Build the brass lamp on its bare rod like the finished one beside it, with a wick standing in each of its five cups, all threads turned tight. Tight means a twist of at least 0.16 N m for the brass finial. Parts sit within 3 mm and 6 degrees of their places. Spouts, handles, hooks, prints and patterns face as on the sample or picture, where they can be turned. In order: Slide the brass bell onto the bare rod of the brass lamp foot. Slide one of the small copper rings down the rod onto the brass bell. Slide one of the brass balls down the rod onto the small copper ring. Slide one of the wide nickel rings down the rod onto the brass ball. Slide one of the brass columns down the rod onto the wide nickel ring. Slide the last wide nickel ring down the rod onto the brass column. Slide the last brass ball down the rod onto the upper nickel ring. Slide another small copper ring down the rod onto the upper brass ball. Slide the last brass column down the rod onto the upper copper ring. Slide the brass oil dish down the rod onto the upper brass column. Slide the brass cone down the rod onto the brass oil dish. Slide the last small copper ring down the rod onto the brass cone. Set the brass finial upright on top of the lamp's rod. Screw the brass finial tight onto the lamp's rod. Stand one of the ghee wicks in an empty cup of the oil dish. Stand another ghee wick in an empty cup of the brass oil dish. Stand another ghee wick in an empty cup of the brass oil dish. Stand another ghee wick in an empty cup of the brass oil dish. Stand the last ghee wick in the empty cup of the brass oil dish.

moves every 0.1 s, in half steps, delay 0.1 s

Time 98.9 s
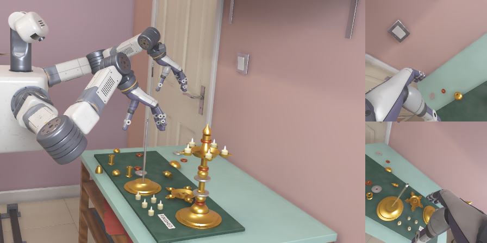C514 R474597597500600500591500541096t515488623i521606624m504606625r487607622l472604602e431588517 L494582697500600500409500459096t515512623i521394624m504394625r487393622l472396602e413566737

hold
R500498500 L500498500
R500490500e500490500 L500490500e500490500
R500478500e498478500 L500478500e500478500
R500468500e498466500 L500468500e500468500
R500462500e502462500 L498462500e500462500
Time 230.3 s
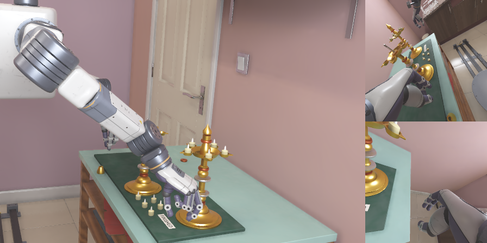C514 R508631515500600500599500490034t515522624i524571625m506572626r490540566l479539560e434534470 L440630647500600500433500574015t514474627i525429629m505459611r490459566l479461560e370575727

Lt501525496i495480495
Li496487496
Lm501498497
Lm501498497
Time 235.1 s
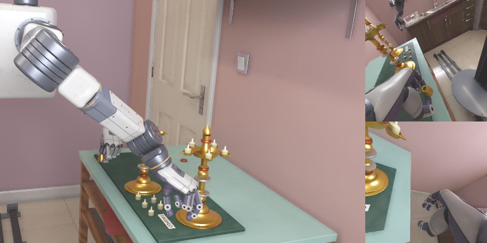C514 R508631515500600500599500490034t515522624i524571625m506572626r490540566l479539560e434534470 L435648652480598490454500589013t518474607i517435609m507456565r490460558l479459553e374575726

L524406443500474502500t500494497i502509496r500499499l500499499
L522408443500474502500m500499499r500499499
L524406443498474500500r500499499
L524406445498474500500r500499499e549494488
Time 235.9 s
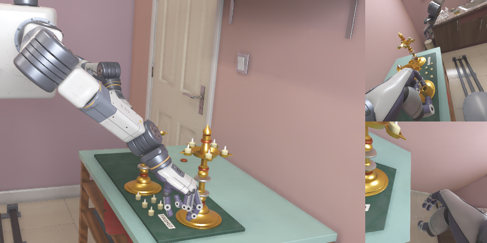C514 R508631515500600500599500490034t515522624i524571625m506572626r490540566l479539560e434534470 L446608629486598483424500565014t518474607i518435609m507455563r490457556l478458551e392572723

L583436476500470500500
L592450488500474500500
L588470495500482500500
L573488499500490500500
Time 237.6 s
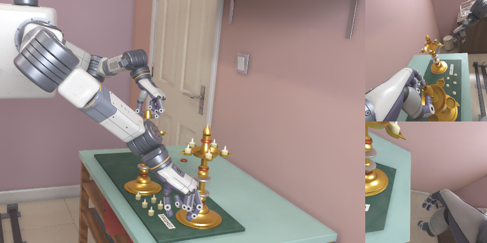C514 R508631515500600500599500490034t515522624i524571625m506572626r490540566l479539560e434534470 L477597623489597480410499543014t518474607i518435609m507455563r490457556l478458551e414570709

L500520500
L500532500e494508501
L500540500
L500538500
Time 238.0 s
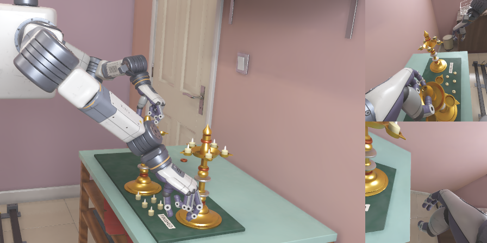C514 R508631515500600500599500490034t515522624i524571625m506572626r490540566l479539560e434534470 L477604623489597480410499543014t518474607i518435609m507455563r490457556l478458551e412572710

L500528500
L500516500
L500508500t500495498i501507497
Lt500498499i500503499
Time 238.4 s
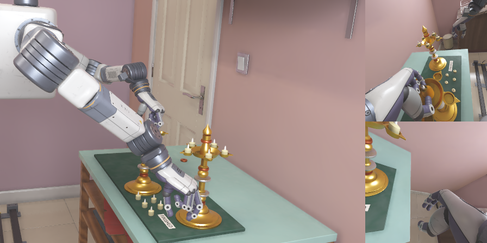C514 R508631515500600500599500490034t515522624i524571625m506572626r490540566l479539560e434534470 L477608623489597480410499543014t518474607i518435609m507455563r490457556l478458551e411574709

Lt500501500i500499500
Lt500504500i500497500
Lt499506501i500495500
Lt498510500i499489499m500501505r500500503l501502502
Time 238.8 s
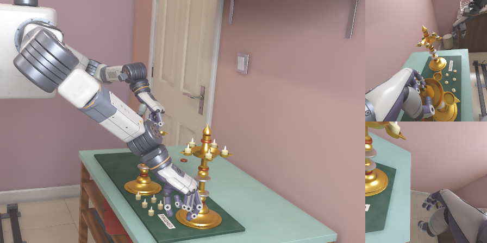C514 R508631515500600500599500490034t515522624i524571625m506572626r490540566l479539560e434534470 L477608623489597480410499543019t518477607i518432609m507455563r490457556l478458551e411575709

Lt499505499i499492499m500502507r500501504l500501502
Lt499501499i499496499m500501509r500502507l501502505
Lr500501504l500501504
Lm500499504r500500504
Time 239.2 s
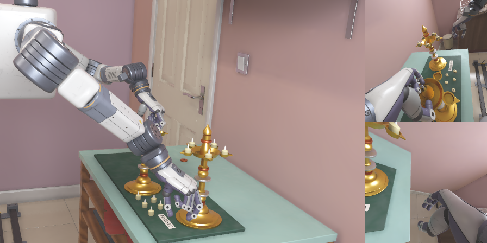C514 R508631515500600500599500490034t515522624i524571625m506572626r490540566l479539560e434534470 L477608623489597480410499543026t516482607i517425608m507457571r490459561l479460555e411575709

Lr500500502l500500502
Lr500500502
Lr500500502l500500502
L500498500r500500502
L500488500r500501501
L500472500r500501501l501500501
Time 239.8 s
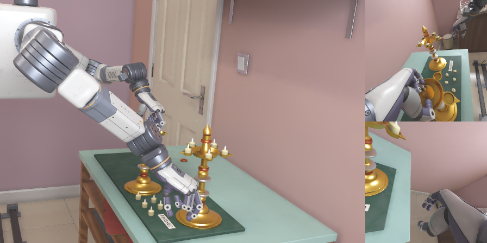C514 R508631515500600500599500490034t515522624i524571625m506572626r490540566l479539560e434534470 L477608623489597480410499543025t516481607i516425608m507456574r490459565l478461559e411575709

L500454502
L501444504
L506456513t500497499i500503499r500500499
L512478526500496502500t501500500i500501500r499500500
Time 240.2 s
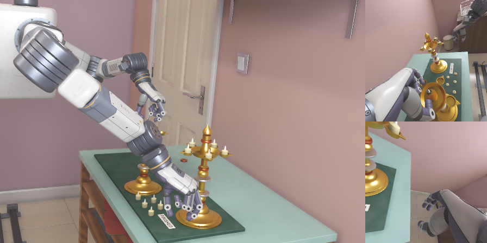C514 R508631515500600500599500490034t515522624i524571625m506572626r490540566l479539560e434534470 L477598624489597480410499543025t516481607i516425608m507456574r490460566l479461559e413571710

L518508548498488502500t500497499i500504499r500500499l500500499
L523530563498482502500t500501500i500500501r500500501l500501500
L526542570496472501500t500498500i500503500r500500499
L527542568494466501500t500501500i500499500r500500501l500500501
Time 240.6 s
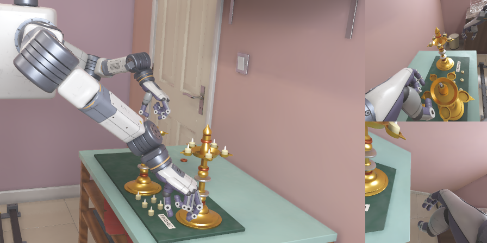C514 R508631515500600500599500490034t515522624i524571625m506572626r490540566l479539560e434534470 L481601634490597478406499534022t516479606i517428607m507456574r490460566l479461559e409570714

L525544567494464501500i500499500
L525542567496462499500t500501500
L527542568494462499500
L525542567494462499500e470514507
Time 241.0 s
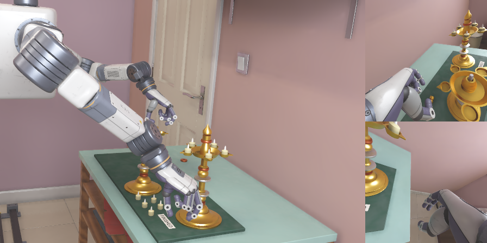C514 R508631515500600500599500490034t515522624i524571625m506572626r490540566l479539560e434534470 L487610649497596472400499507023t516480606i517427607m507456574r490460567l479461560e400574717

L525544567494462499500
L525542567494462499500
L525542567494462499500
L525542565496462497500
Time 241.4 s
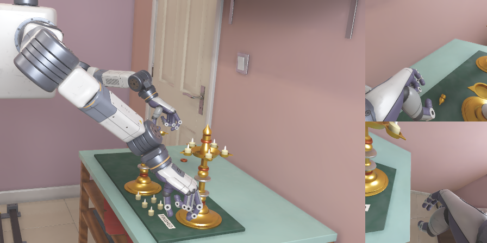C514 R508631515500600500599500490034t515522624i524571625m506572626r490540566l479539560e434534470 L493620665507594467403499476023t516480606i517427607m507456574r490460567l479461560e393579717

L525544565496462497500
L523542565494462497500
L525542567494462497500
L525542565497462495500
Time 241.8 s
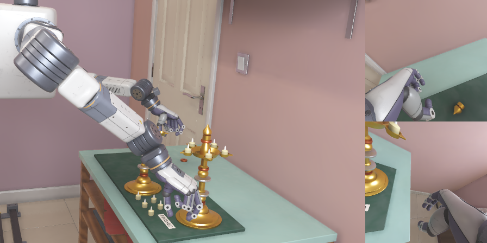C514 R508631515500600500599500490034t515522624i524571625m506572626r490540566l479539560e434534470 L498628678517593467412499452023t516480606i517427607m507456574r490460567l479461560e391583716

L525544565497462495500
L525542565497462495500e505518483
L525542565497464495500
L526544570497466495500
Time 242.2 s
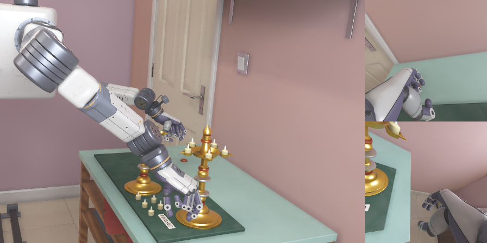C514 R508631515500600500599500490034t515522624i524571625m506572626r490540566l479539560e434534470 L504637692529591470429500430023t516480606i517427607m507456574r490460567l479461560e391588712

L527548568499474496500
L525550563500482498500
L520544546
L514532527
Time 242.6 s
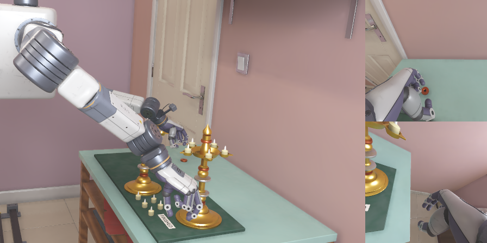C514 R508631515500600500599500490034t515522624i524571625m506572626r490540566l479539560e434534470 L510649707536590474442500419023t516480606i517427607m507456574r490460567l479461560e396590706

L506518513
L501508504
hold
hold
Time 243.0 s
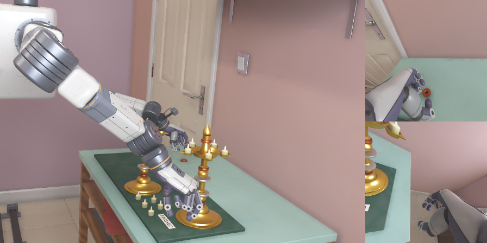C514 R508631515500600500599500490034t515522624i524571625m506572626r490540566l479539560e434534470 L510651709536590475442500419023t516480606i517427607m507456574r490460567l479461560e397591705

hold
L503508505
L506518509
L511530516
L514540523
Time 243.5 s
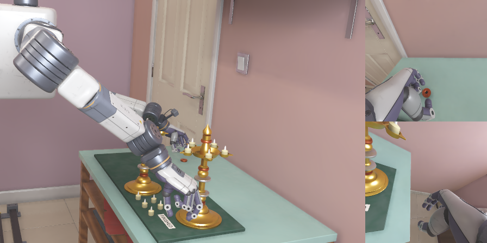C514 R508631515500600500599500490034t515522624i524571625m506572626r490540566l479539560e434534470 L511653710536590475442500419023t516480606i517427607m507456574r490460567l479461560e398591704

L513542519
L508538512
L503530507
L500522502t501495500i501505500
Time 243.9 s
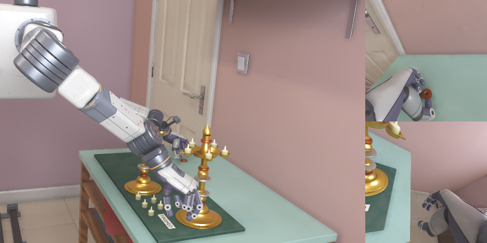C514 R508631515500600500599500490034t515522624i524571625m506572626r490540566l479539560e434534470 L514662714535590474441500419023t516480606i517427607m507456574r490460567l479461560e404591700

L500514502
hold
L500502500t500498500i500505500
Lt499503500i500505500
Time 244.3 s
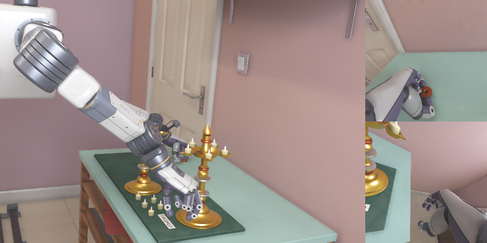C514 R508631515500600500599500490034t515522624i524571625m506572626r490540566l479539560e434534470 L514665714536590475442500419017t517476606i518431607m507456574r490460567l479461560e405591698

Li500505500
Lt500500499i500501499r500500499
Lt501495499i501502498m500500498r500500497l500500498
Lm500500497l501500497
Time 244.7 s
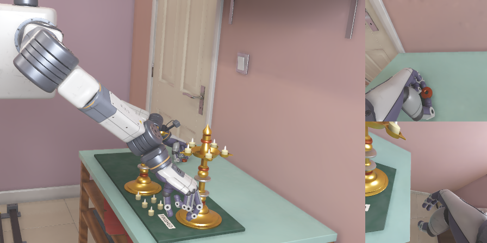C514 R508631515500600500599500490034t515522624i524571625m506572626r490540566l479539560e434534470 L514665714536590475442500419017t516478606i518436608m507456574r490460566l479461560e405591698

Lr500500497
Li500504499m500500497r500500497l501499497
L502498500m500500497r500500497
L500488500i500505499m500500497r500500497l500500498e498492512
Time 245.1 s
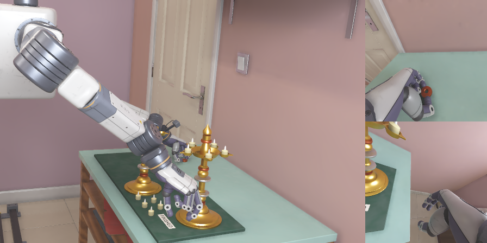C514 R508631515500600500599500490034t515522624i524571625m506572626r490540566l479539560e434534470 L514665714536590475442500419014t517474606i518434607m507456570r490460562l479460556e405591698

L498474498t499498499m500500497r500500497l500500498
L494460489m500500497l500500498
L488452474
L480444452498504500500i501506498m500500497r500499498l500499498
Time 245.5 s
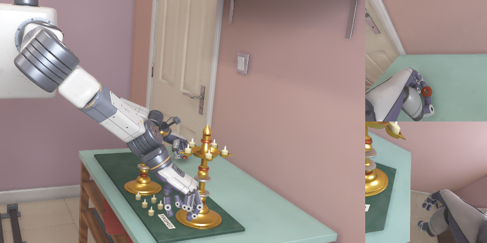C514 R508631515500600500599500490034t515522624i524571625m506572626r490540566l479539560e434534470 L513659712536590475442500419014t517474607i517434608m507456566r490460559l479460554e401590702

L473438432498508500500m500499498
L469436423500512500500t500497498i501506497m500499498
L469436421500516500500i501507497r500499499l500499499
L468434419500518500500t500496498i501508496e477492524
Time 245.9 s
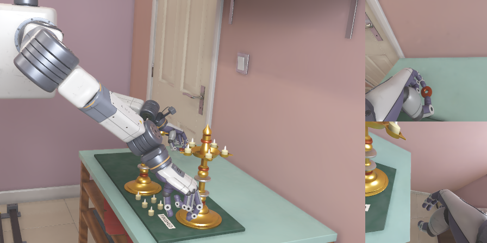C514 R508631515500600500599500490034t515522624i524571625m506572626r490540566l479539560e434534470 L508647700535590473438500422014t517474607i517434608m507455564r490459557l478459552e394591706

L468434419500518502500t501495498i502509496r499499499e484488522
L468434419498518502500r499499499e489490514
L468434417498518500500e494492509
L468436419500516500500t500494497m500500499r500498499e501494506
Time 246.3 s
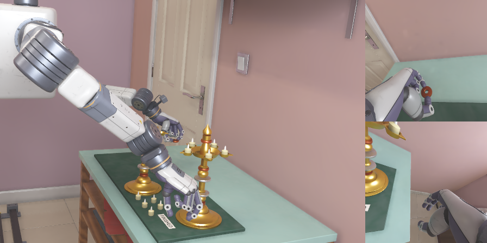C514 R508631515500600500599500490034t515522624i524571625m506572626r490540566l479539560e434534470 L501633683531590469429500430014t517474607i518434608m507455563r490458556l478458551e390590710

L470434419500516502500e509492504
L470434419500518502500e514492500
L468434417500518500500e519492497
L466436417498518500500
